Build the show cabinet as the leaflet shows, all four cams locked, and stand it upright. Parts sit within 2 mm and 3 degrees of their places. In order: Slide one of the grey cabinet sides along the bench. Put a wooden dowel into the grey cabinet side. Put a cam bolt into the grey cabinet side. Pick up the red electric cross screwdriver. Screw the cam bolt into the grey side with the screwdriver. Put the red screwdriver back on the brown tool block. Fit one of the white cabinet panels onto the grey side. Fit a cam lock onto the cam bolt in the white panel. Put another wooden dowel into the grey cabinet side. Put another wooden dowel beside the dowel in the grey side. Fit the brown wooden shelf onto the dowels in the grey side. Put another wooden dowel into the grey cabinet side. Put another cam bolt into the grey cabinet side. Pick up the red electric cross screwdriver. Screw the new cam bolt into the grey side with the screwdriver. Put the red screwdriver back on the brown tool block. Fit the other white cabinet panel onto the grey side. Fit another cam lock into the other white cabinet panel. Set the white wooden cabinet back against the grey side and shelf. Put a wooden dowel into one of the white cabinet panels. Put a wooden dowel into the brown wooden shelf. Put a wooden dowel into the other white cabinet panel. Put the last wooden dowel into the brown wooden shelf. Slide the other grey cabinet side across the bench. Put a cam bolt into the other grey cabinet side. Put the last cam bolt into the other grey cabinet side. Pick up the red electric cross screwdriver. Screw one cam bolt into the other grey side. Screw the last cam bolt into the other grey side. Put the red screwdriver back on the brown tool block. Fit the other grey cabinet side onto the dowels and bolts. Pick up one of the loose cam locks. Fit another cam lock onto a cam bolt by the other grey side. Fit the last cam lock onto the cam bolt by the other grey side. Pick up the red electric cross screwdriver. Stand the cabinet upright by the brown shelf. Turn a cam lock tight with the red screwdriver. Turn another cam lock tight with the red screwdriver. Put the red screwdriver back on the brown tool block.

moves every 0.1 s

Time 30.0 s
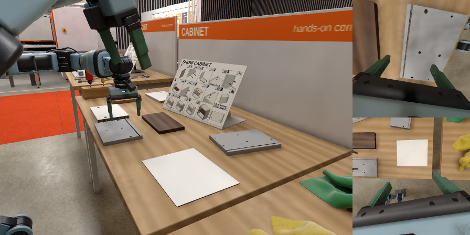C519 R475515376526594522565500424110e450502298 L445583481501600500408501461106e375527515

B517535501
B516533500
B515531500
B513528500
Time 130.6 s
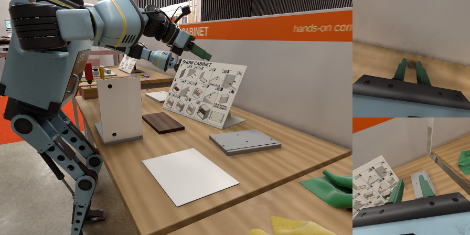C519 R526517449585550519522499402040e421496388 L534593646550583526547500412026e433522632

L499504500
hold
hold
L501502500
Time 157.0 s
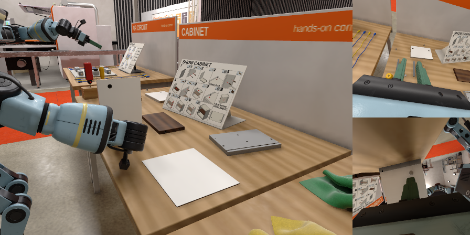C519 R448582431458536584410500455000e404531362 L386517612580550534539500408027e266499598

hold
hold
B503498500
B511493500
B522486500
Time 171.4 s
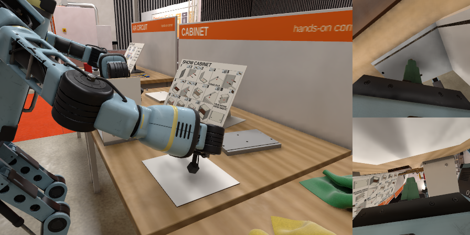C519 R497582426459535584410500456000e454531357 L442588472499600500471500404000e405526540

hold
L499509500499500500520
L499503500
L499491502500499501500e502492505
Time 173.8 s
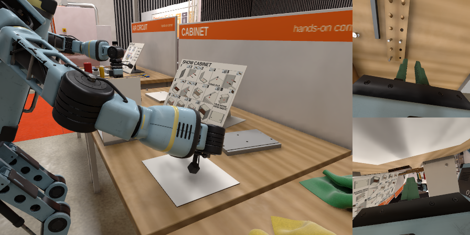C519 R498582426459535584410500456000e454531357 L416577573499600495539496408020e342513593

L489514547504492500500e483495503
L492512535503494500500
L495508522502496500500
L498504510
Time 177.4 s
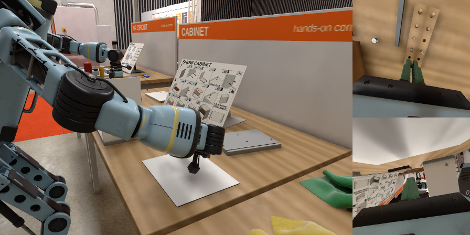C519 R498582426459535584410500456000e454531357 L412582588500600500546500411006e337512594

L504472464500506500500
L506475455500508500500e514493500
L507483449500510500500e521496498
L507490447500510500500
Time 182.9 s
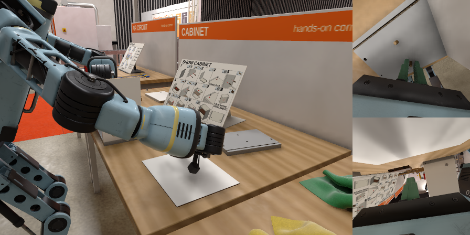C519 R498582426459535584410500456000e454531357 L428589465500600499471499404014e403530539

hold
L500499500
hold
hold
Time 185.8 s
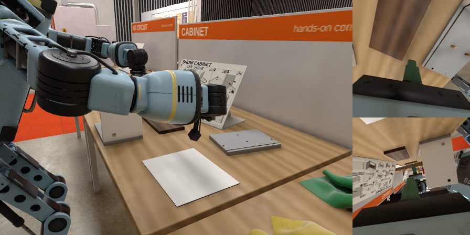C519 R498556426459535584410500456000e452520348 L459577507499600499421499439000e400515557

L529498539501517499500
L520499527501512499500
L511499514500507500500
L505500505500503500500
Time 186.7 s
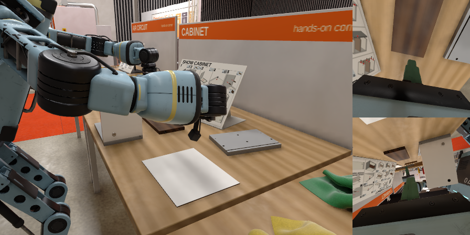C519 R498557426459535584410500456000e452520348 L468577519500600500410499456000e401513556

B500489500
R501501498 B501484500
B501479500
B501474500
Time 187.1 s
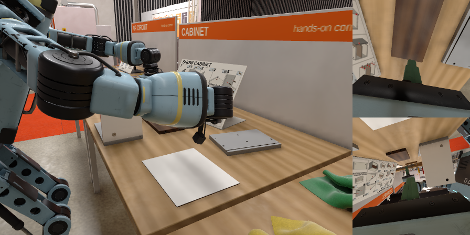C519 R500557422459535584410500456000e455520343 L470577515500600500410500456000e404513551

B502470501
B502467501
B502465500
B502464500
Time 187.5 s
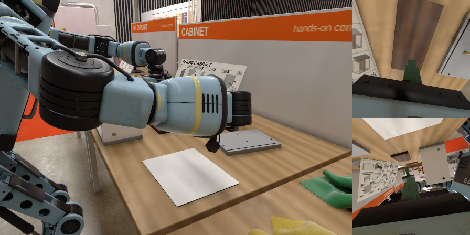C519 R508557409459535584410500456000e463520331 L478577502500600500410499456000e411513539

B502464500
B501464500
B501466500
B502468501
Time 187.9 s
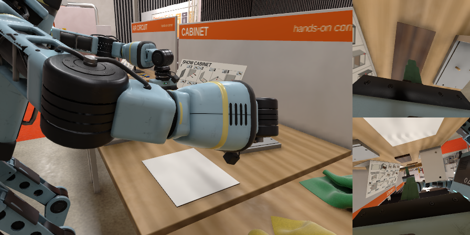C519 R516557396459535584410500456000e470520318 L486577489500600500410499456000e419513526

B502471501
L500500501 B501475500
B501480500
B501486500
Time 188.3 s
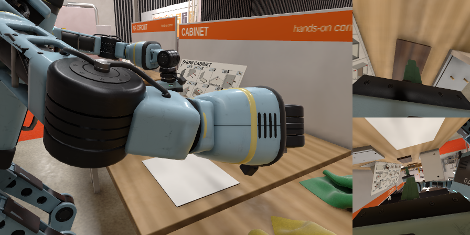C519 R522557386459535584410500456000e476520309 L492577479499600500410499455000e424513516

B501491500
hold
hold
hold
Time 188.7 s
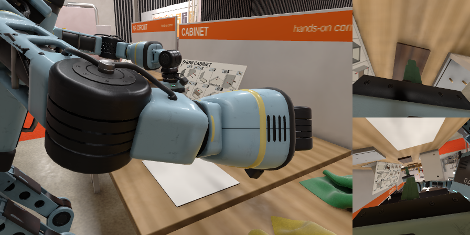C519 R523557384459535584410500456000e478520307 L493577478499600500410499455000e426513515

hold
hold
hold
L500505500500500500540
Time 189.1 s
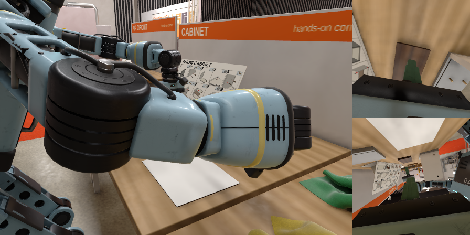C519 R523557385459535584410500456000e478520307 L493577478500600500410499455000e426513515

L500510500500500500540
L501512499500500500540
L501510499500500500540
L500507499500500500540
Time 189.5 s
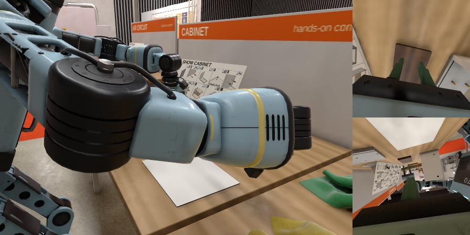C519 R523557385459535584410500456000e478520307 L493581478499600500410499455047e426515514

L500503500500500500538
hold
hold
hold
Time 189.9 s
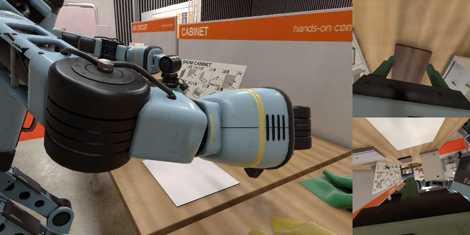C519 R523557385459535584410500456000e478520307 L493582478499600500410499455085e426516513

L499510499
L499521498
L499527497
L499525498500500499500
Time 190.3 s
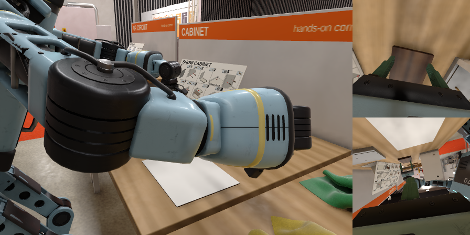C519 R523557385459535584410500456000e478520307 L493589477499600500410499455085e426520512

L499520499
L499514500
L500510500
hold
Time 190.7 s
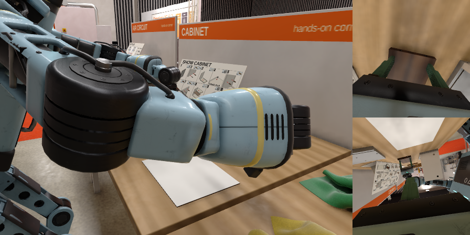C519 R523556384459535584410500456000e478520307 L493593476500600499410500455084e425522511

hold
hold
L498510505500498500500
L495510511500494500500
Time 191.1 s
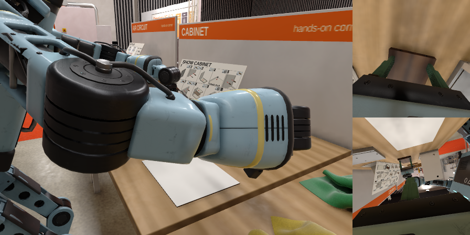C519 R523557384459535584410500456000e478520307 L493593477500600499411500454084e425522511

L489510523501488500500e488502518
L484510532501484500500e482501525
L481510539501482500500e478502528
L480510539500482499500e476503529
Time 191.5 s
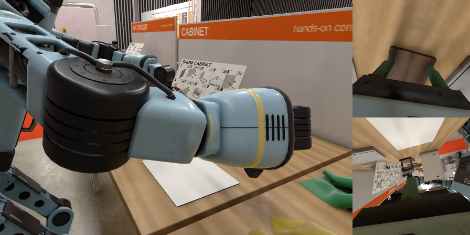C519 R523557384459535584410500456000e478520307 L487593487500600499422500438085e419521520

L480510539501482500500
L480510539501482500500
L480510538501483500500
L479510539501483500500
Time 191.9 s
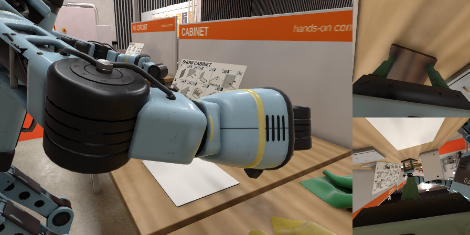C519 R523557384459535584410500456000e478520307 L480593502500600499440500420085e409521530

L478510538501483500500
L477510539501483501500
L477510539501484501500e475499517
L477510537501484500500e475498516
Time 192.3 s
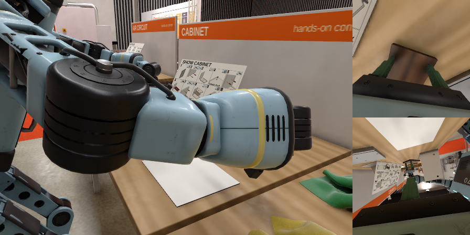C519 R523557384459535584410500456000e478520307 L472593517501600499461499408085e399520538

L475510533501483501500
L473510526501483501500
L476510516501486501500
L482510508501491501500
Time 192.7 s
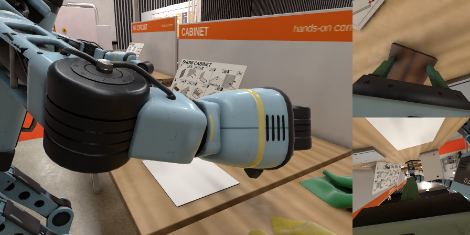C519 R523557384459535584410500456000e478520307 L462593527501600499484500401085e389520543

L489510504501495501500
hold
hold
hold
hold
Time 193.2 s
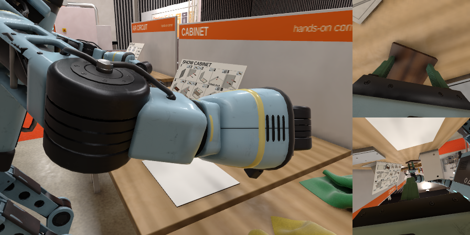C519 R523557384459535584410500456000e478520307 L461593527501600499486500401085e387519544

L492510501501497501500
L486510501501494501500
L476510500501488501500
L469510500501483501500
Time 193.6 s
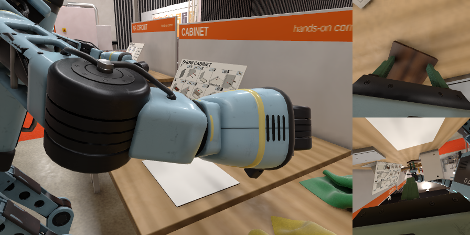C519 R523557384459535584410500456000e478520307 L455593527501600500499500400084e383519546

L463510499501480501500
L461511499500479501500
L461511499500479501500e469498508
L461511499500479501500e469496507
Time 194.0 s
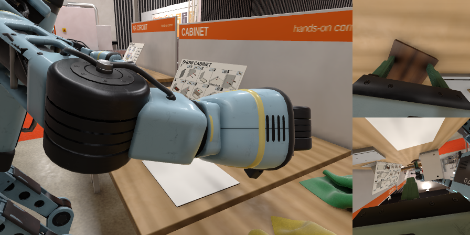C519 R523557384459535584410500456000e478520307 L440593526501600500529500404085e370518549

L460511499500480501500
L460511498500481501500
L461511498500482502500
L463511498499484502500
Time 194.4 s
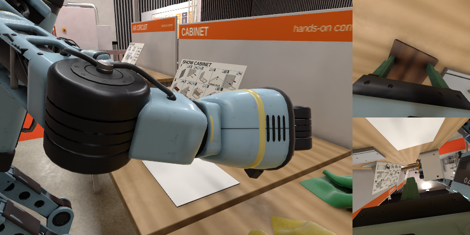C519 R523557384459535584410500456000e478520307 L426593525501600500554500416085e357516551

L472511499499488502500
L480511499499492501500
L487511499499495501500
hold
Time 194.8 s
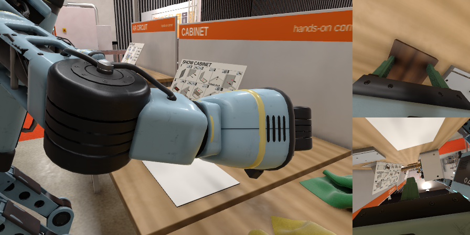C519 R523557384459535584410500456000e478520307 L421593525502600501561500421085e351515551

hold
L494511499499499502500
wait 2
L494506499
L494499499
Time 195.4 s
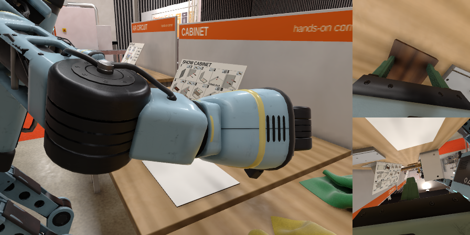C519 R523557384459535584410500456000e478520307 L420593524500600500562500421085e351515551

L497487500
L500475500
L500475500
L499484500
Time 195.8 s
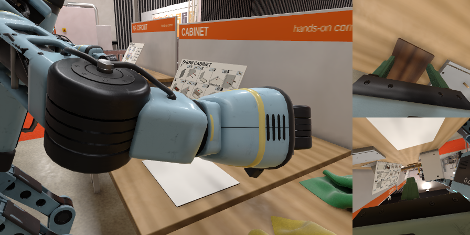C519 R523556384459535584410500456000e478520307 L419584524500600500562500422085e349512551

L499493500
L500498500
hold
hold
B499501500
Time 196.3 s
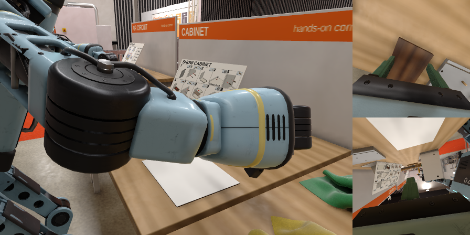C519 R523557385459535584410500456000e478520307 L419583524500600500562500422085e349511551

B495504500
B487510500
B477518500
B469524500
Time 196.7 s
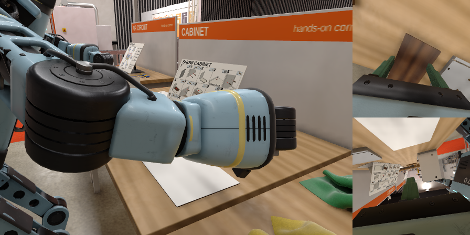C519 R515557386458535584410500456000e471520308 L411583526500600500562500422085e342511553

B462529501
B458532501
B457534500
B458533500
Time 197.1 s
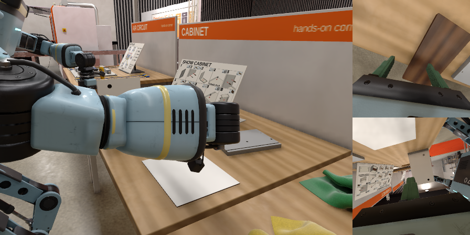C519 R492557390458535584410500456000e450520312 L388583530500600500562500422085e320511556

B460531500
B465527501
B472521500
B481515500
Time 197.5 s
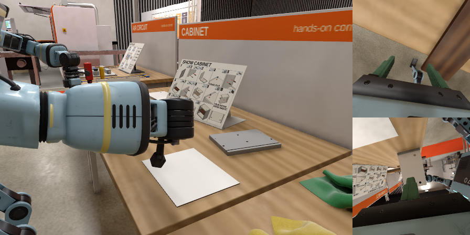C519 R474556393459535584410500456000e431520315 L370583533500600500562500422085e301511559

B490507500
hold
hold
hold
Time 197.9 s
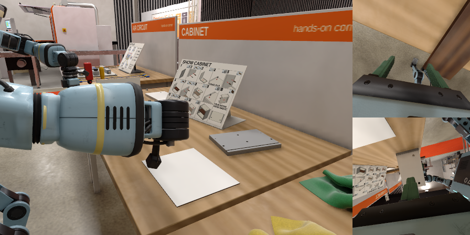C519 R473557393458535584410500456000e428520315 L369583533500600500562500422085e298511560

hold
hold
hold
hold
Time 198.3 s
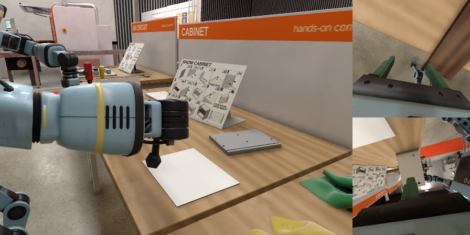C519 R473557393458535584410500456000e428520315 L369583533500600500562500422085e298511560

L499502503503503500466
L498505506507508500500
L496510509513514501500
L495512512518519501500
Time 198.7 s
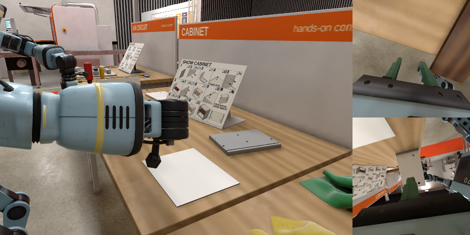C519 R473557393458535584410500456000e428520315 L367586536500599514550512414051e299512559

L497511513521523501500
L498508511522525501500
L500507507521526500500
L502506503521527500500
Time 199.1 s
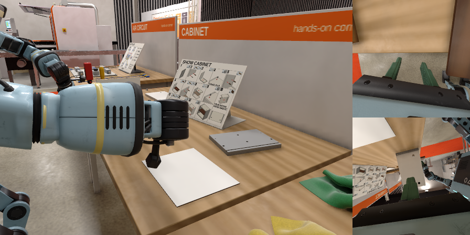C519 R473557393458535584410500456000e428520315 L367589540510590542515540410051e300516559

L504506497521527499500
L506506492520527498500e508511497
L507505486520527497500
L508504481520527496500
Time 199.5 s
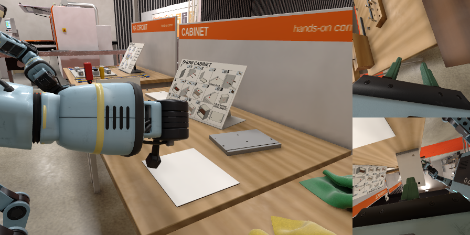C519 R473557393458535584410500456000e428520315 L369592535533574558483566427051e303521558

L507504474519527495500
L507504468518527494500
L505505461518527492500e513523490
L503505456518527490500e513526488
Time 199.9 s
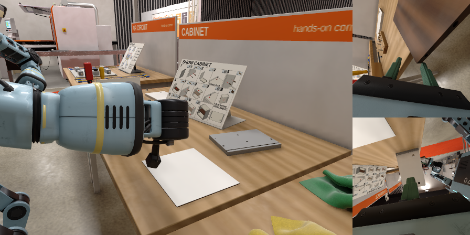C519 R473557393458535584410500456000e428520315 L372594523559556558467582454051e307530554

L500502452516525489500e502530485
L497499453514523488500e490531483
L496498463511517490500e490523486
L497498476507511494500e493514491
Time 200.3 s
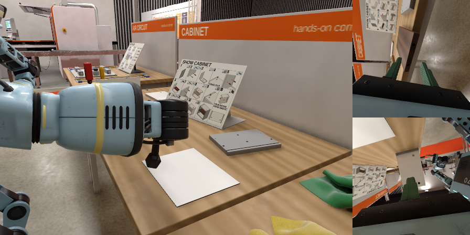C519 R473557393458535584410500456000e428520315 L371594503584533543471594485051e306542548

L500499488503505497500e496506496
hold
hold
L500500501
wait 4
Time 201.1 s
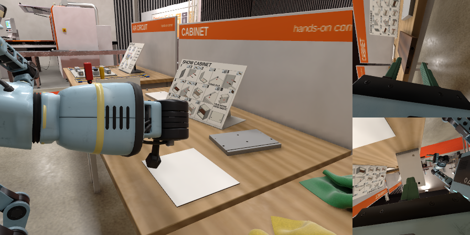C519 R473557393458535584410500456000e428520315 L371594501586531541472595487051e305544546

hold
L501500501
hold
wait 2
L503501501502500495500
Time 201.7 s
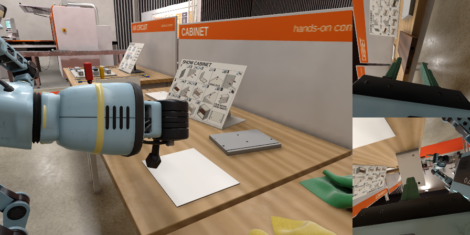C519 R473557393458535584410500456000e428520315 L371594501586531541472595487051e305544547

L507501502504501490500
L511502504507501484500e500513490
L515502506508500481500e501517487
L518502508506500486500
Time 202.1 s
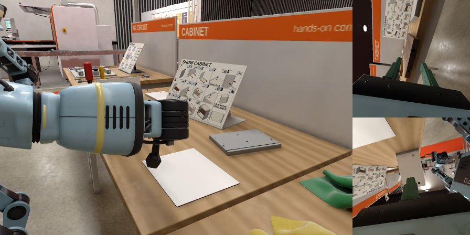C519 R473557393458535584410500456000e428520315 L375594503590512542489599495051e306549543

L521501509503500492500
L523500511
L522500510
L517500508
